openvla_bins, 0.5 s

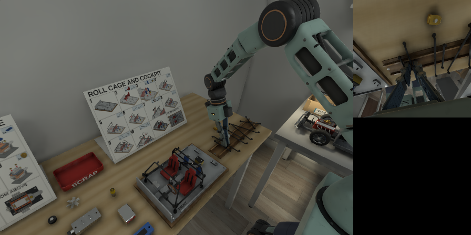R 219 106 835, 23 91 33, 71 -39 58, 11. Base. Camera 596, 4 -81 -59

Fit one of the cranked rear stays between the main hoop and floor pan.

128 128 128 128 128 128 0 128 128 128
